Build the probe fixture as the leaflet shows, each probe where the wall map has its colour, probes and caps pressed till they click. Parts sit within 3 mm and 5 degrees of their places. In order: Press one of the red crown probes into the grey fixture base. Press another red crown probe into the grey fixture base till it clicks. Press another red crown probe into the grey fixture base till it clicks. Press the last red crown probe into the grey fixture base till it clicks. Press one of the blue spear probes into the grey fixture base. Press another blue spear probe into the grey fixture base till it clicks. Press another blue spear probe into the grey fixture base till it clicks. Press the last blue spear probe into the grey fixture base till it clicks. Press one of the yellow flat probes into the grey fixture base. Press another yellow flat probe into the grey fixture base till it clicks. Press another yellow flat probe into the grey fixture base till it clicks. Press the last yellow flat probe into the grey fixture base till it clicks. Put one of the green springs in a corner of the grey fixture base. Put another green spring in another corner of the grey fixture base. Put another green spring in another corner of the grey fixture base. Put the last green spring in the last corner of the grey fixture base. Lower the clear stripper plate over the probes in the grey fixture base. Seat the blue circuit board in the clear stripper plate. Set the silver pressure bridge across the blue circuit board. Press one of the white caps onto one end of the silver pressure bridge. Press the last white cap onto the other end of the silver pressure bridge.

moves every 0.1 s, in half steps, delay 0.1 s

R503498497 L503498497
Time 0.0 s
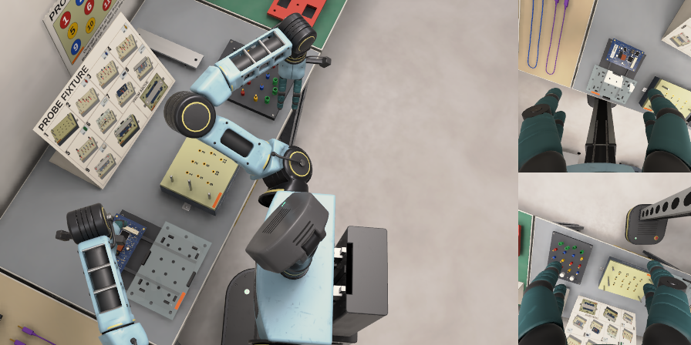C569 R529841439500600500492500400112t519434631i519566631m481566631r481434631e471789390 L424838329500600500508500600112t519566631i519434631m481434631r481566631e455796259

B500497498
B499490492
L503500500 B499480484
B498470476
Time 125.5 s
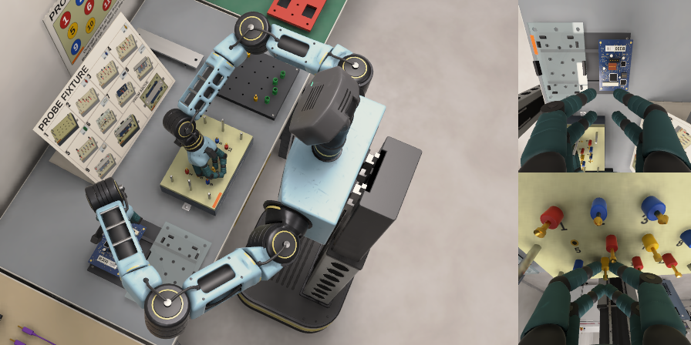C569 R481906404542587475552500586007t519489630i519513631m481506630r481494630e507831470 L421878357500600500410500544022t519519631i519481631m481481631r481519631e461814292

R503498501t500494500i500505499m500508500r500491500
R503494501t500492500i500505499m500509500r500491500
R503480501t500496501i500503500r500492501
R504462505t500499501m500505501
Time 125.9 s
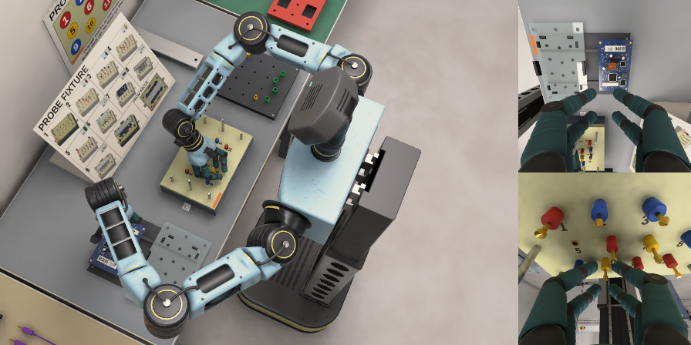C569 R481906404543587474551500586019t519482630i519518631m481514630r481486630e507831470 L421878357500600500410500544022t519519631i519481631m481481631r481519631e461814291

R508438521500502500500i500500501
R514420538500504500500i500499500e524452537
R519416568500508500500m500501500r500499500e543446557
R528424595500510500500
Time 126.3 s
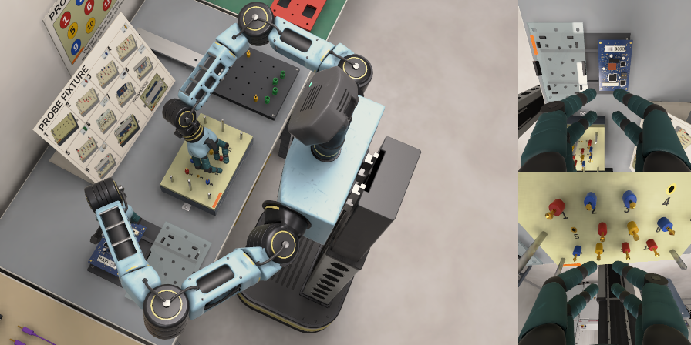C569 R482895407542587474553500585019t519483631i519518631m481517631r481483631e510826474 L421878357500600500410500544022t519519631i519481631m481481631r481519631e461814292

R533442617499514498500
R534458628499514498500
R537474633501516497500
R538486635501516497500
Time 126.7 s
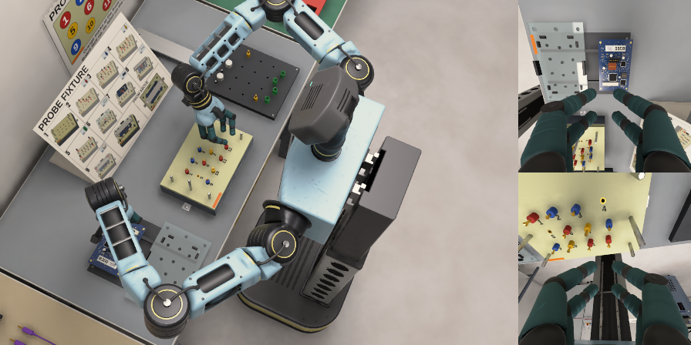C569 R487886426539587470560501580019t519483631i519518631m481518631r481483631e522819487 L421878357500600500410500544022t519519631i519481631m481481631r481519631e461814291

R538496637501516497500
R537504638501514497500e591502547
R538510637501514497500
R537516638502516499500
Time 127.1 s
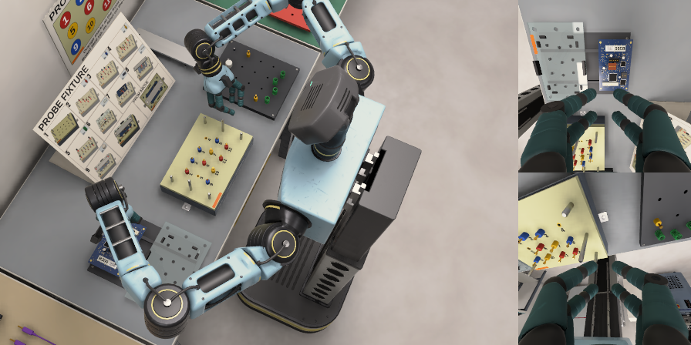C569 R492885449537587466567501574019t519483631i519518631m481518631r481483631e538819498 L421878357500600500410500544022t519519631i519481631m481481631r481519631e461814291

R538522635502516499500
R538528635502516499500
R537534633502514499500
R537540633502514499500e542514509
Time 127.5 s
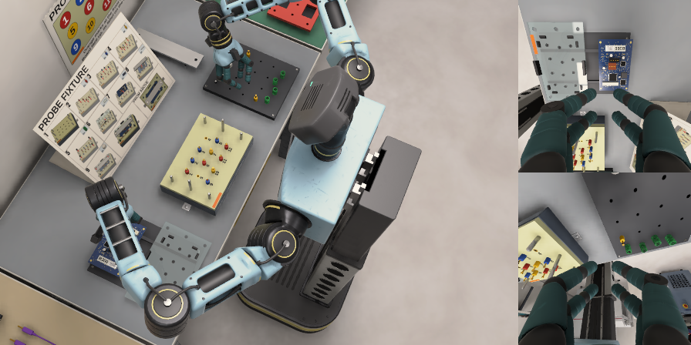C569 R498889471533587463574501568019t519483631i519518631m481518631r481483631e552822503 L421878357500600500410500544022t519519631i519481631m481481631r481519631e461815291

R535548630502514499500
R535556625502514499500
R534566619502514499500
R532576609502512499500
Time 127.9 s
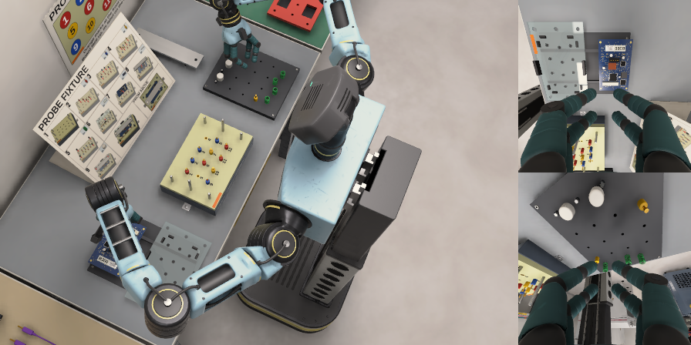C569 R503897492530586459579501561019t519483631i519518631m481518631r481483631e558825504 L421878357500600500410500544022t519519631i519481631m481481631r481519631e461815291

R526582587502510499500
R518582562
R511572537504504500500
R506556517
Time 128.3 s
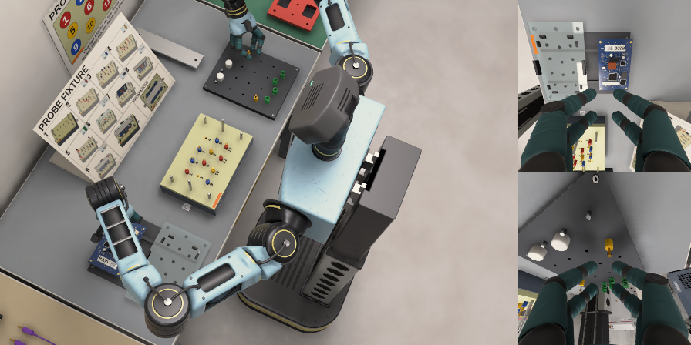C569 R507910506529586457582501557019t519483631i519518631m481518631r481483631e557830504 L421878357500600500410500544022t519519631i519481631m481481631r481519631e461815291

R504534505
hold
hold
R502502499
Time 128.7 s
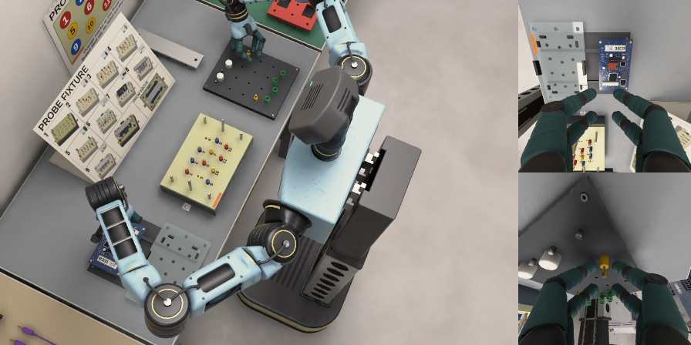C569 R507915508528586459583500556019t519483631i519518631m481518631r481483631e554833503 L421878357500600500410500544022t519519631i519481631m481481631r481519631e461815291

hold
hold
R502498499
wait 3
Rt500505500i500495500m500495500r500505500
hold
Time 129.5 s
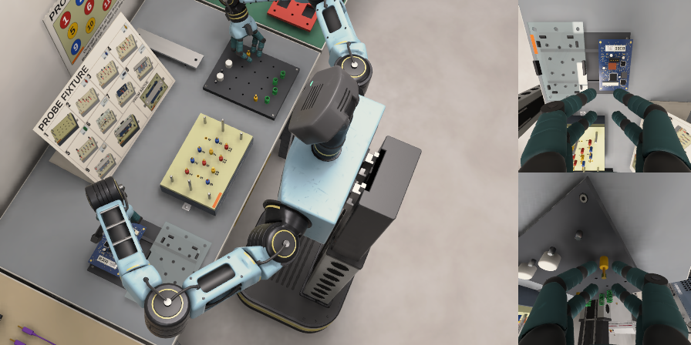C569 R507916508528587459583500556019t519483631i519518631m481518631r481483631e554833503 L421878357500600500410500544022t519519631i519481631m481481631r481519631e461815291

Rt500505500
Rt500505500i500495500m500495500r500505500
Rt500503500i500495500m500495500r500505500
Rt500499500i500501500m500495500r500505500
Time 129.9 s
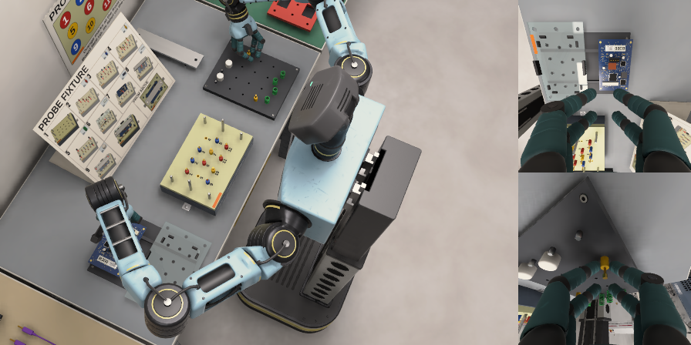C569 R507916508528587459583500556010t519488631i519513631m481513631r481488631e554833503 L421878357500600500410500544022t519519631i519481631m481481631r481519631e461815291

Ri500501500m500495500r500505500
Rm500495500r500505500
Rt500507498i500490497m500493497r500507497
Rt500519491i500472485m500477485r500523485
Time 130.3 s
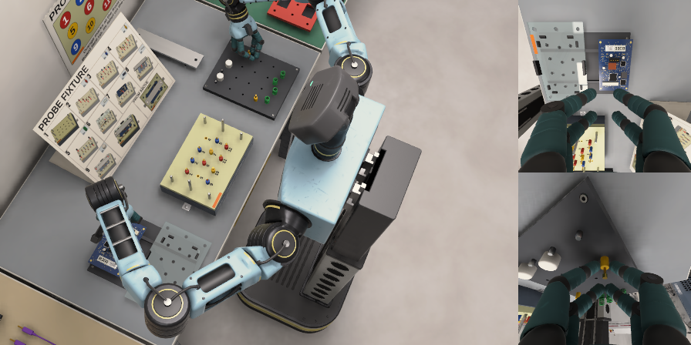C569 R507916508528587459583500556011t519487631i519514632m481507631r481493631e554833503 L421878357500600500410500544022t519519631i519481631m481481631r481519631e461815291

Rt500528484i500460472m500464471r500536471
Rt500530480i500458466m500462466r500538466
Rt500529481i500458466r500537467
Rt500528482m500463467
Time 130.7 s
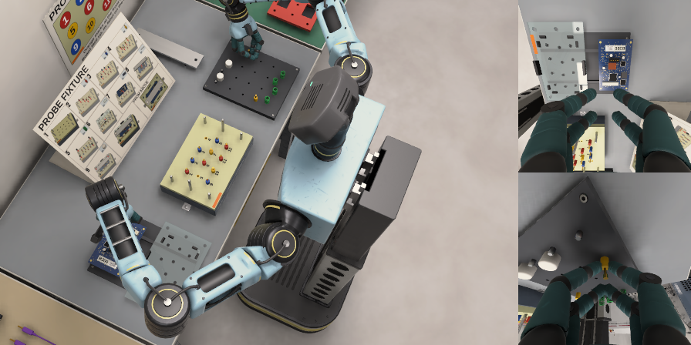C569 R507916508528587459583500556005t519490630i519511631m481505630r481496630e554833503 L421878357500600500410500544022t519519631i519481631m481481631r481519631e461815291

R502496499
R502484499m500463468
R499468494
R492450473500502500500
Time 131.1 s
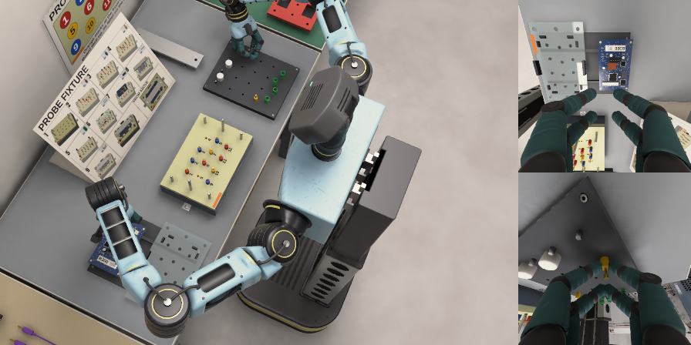C569 R507915508528587459583500556005t519491630i519511631m481505630r481496630e555833503 L421878357500600500410500544022t519519631i519481631m481481631r481519631e461815291

R481440447500504500500e511472504
R471438421500508500500e508472503
R463440403498510501500e499472498
R457444392498510501500
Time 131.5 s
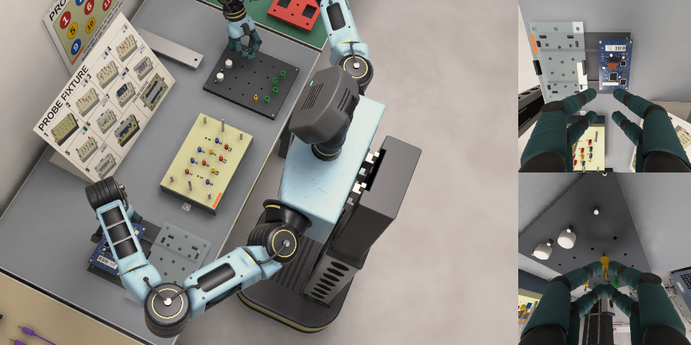C569 R504906501527587459584500554005t519491630i519511631m481505630r481496630e557829504 L421878357500600500410500544022t519519631i519481631m481481631r481519631e461814292

R455448386497510499500
R453452383497512499500
R453456383497512499500
R454460380498512501500
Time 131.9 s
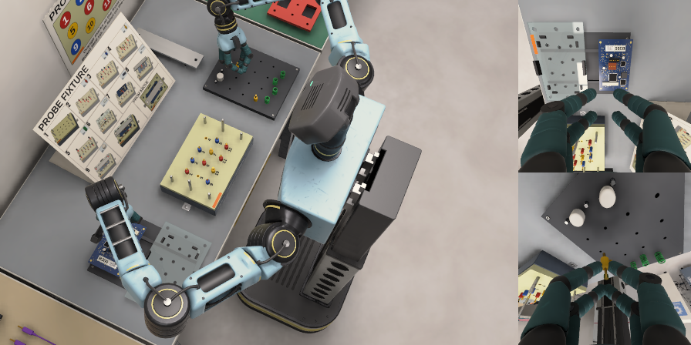C569 R496898483525587457587500549005t519491630i519511631m481505630r481496630e556825504 L421878357500600500410500544022t519519631i519481631m481481631r481519631e461814292

R454462380498512501500
R453468378498512501500e446482484
R451472377498512501500
R451480377498512501500
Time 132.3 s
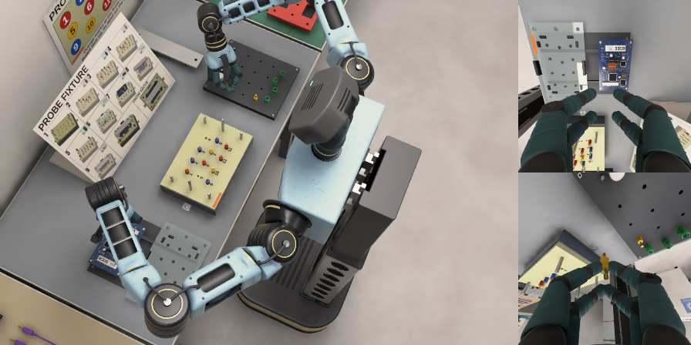C569 R488891463522587456590500544005t519491630i519511631m481505630r481496630e549823502 L421878357500600500410500544022t519519631i519481631m481481631r481519631e461815292

R451488377498512501500
R453504378498512501500t500527484i500457465
R457518386498512501500
R464538406498510501500
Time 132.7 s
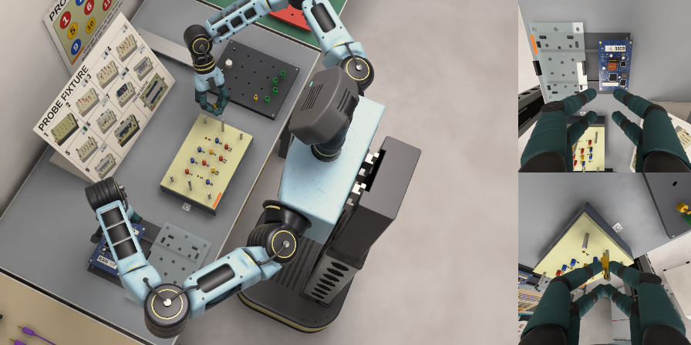C569 R479889443519587455593500538005t519491630i519511631m481505630r481496630e537821497 L421878357500600500410500544022t519519631i519481631m481481631r481519631e461815292

R474552432498508501500
R486554460
R495548480
R499530494
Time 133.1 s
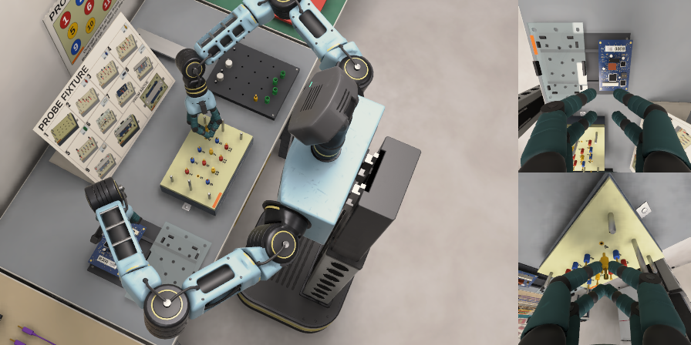C569 R474896430518587453594499534005t519491630i519511631m481505630r481496630e528824492 L421878357500600500410500544022t519519631i519481631m481481631r481519631e461815291

R501516497
hold
hold
hold
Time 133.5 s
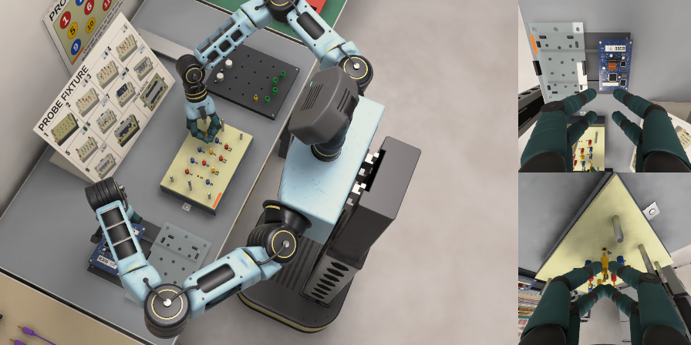C569 R474900429517587453594500533005t519491630i519511631m481505630r481496630e527826492 L421878357500600500410500544022t519519631i519481631m481481631r481519631e461815291

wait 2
R504504503
R504508503
R504510503
R503508501
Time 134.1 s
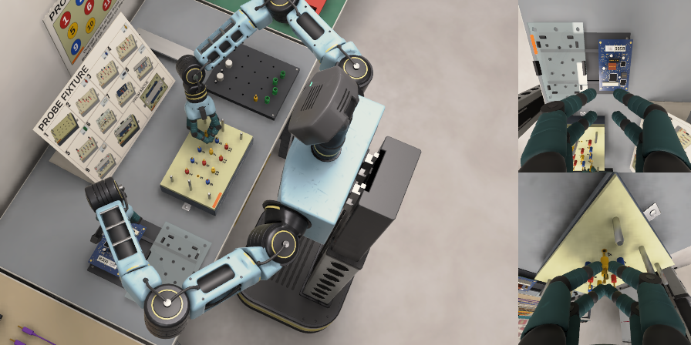C569 R474901430517587453594500533005t519491630i519511631m481505630r481496630e527827492 L421878357500600500410500544022t519519631i519481631m481481631r481519631e461815291

R504506498
R503506496
R504506498e496500497
R503506501e496498497
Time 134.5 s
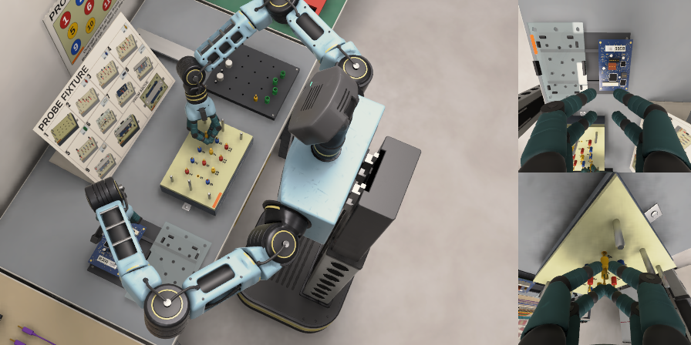C569 R474903429517587453594500533005t519491630i519511631m481505630r481496630e527827492 L421878357500600500410500544022t519519631i519481631m481481631r481519631e461815291

hold
hold
hold
R502510499
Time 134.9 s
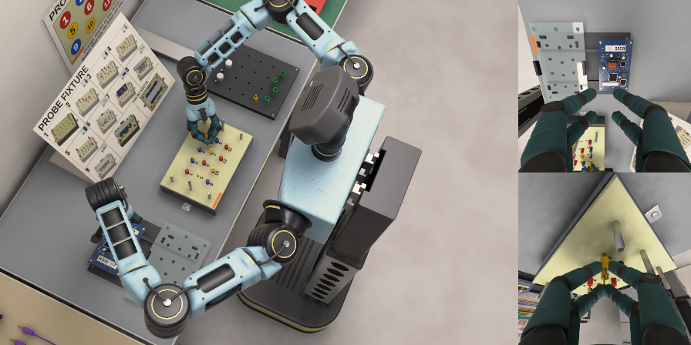C569 R474903429517587453594500533005t519491630i519511631m481505630r481496630e526827491 L421878357500600500410500544022t519519631i519481631m481481631r481519631e461814292

R500516500
R500522500
R500522500
R502520499
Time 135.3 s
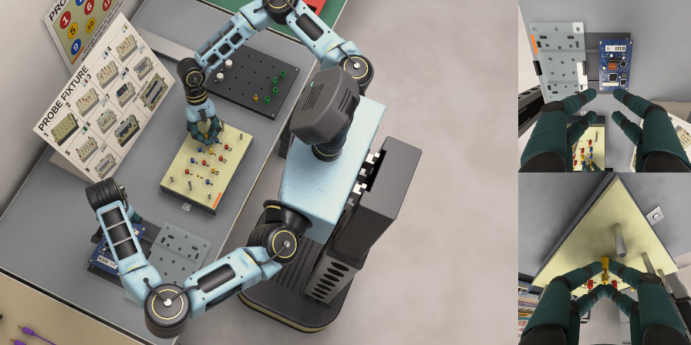C569 R474905429517587453594500533005t518491630i519511631m481505630r481496630e526828491 L421878357500600500410500544022t519519631i519481631m481481631r481519631e461814292

hold
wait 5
R502508499t500514494i500475486m500478487r500522487
R502504499t501500500i500499500m500501500r500501500
R502502499t500498500i500502500m500502500r500498500
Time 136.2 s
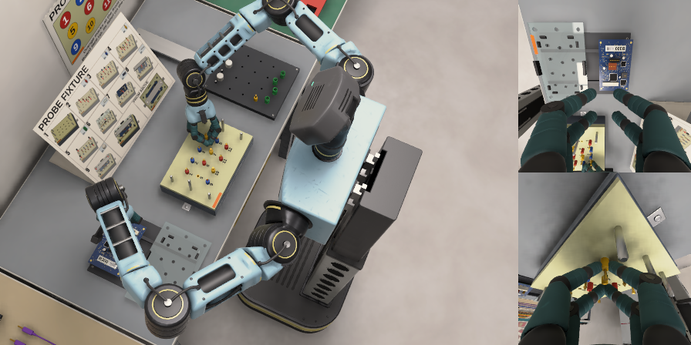C569 R474906429517587454594500533005t518490630i519512631m481505630r481495630e525828491 L421878357500600500410500544022t519519631i519481631m481481631r481519631e461814292

R502500499t500496500i500504500m500504500r500496500
Rt500494500i500505500m500508500r500491500
R504494500t500492500i500505499m500508500r500491500
R504480500t500496501i500503500m500507501r500492501
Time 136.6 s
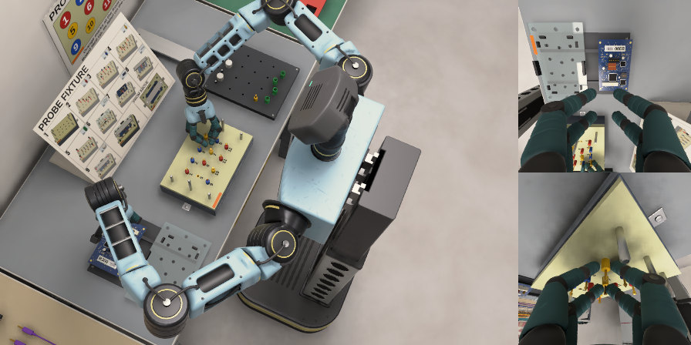C569 R473906429517587453594500533015t519485630i519516631m481511630r481490630e525828491 L421878357500600500410500544022t519519631i519481631m481481631r481519631e461814292

R504460500t500499501i500501500m500505501
R506432504
R512408512500502500500i500499500r500498500
R532400531
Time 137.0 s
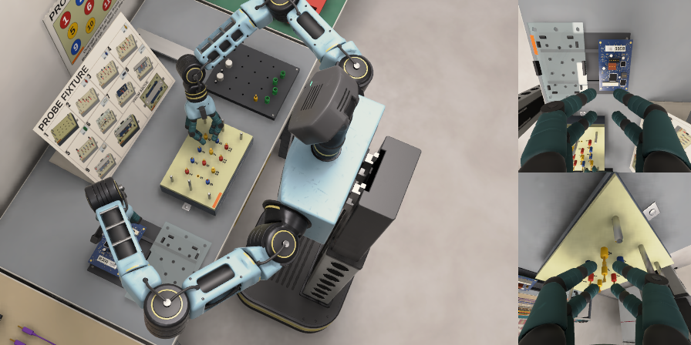C569 R474899430516587453594500533020t519483631i519518631m481517631r481484631e527826492 L421878357500600500410500544022t519519631i519481631m481481631r481519631e461814291

R555410551500504500500
R576442572500504500500e597474545
R590478588499504498500e610494545
R595512592499504498500e614510539
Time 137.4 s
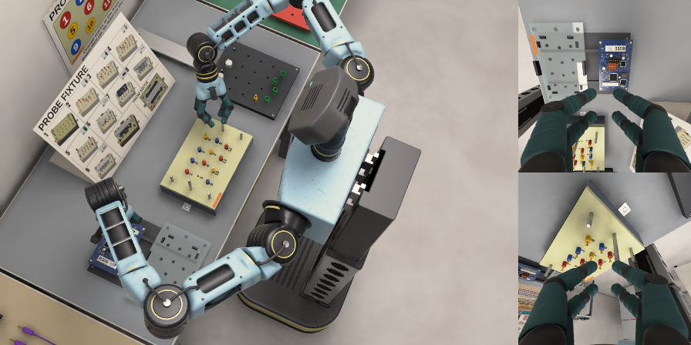C569 R483885438514587453595501530019t519483631i519518631m481517631r481482631e539819498 L421878357500600500410500544022t519519631i519481631m481481631r481519631e461814291

R595538592499506498500e612524531
R592558587e608528522
R589572584499504498500
R583584578501504497500
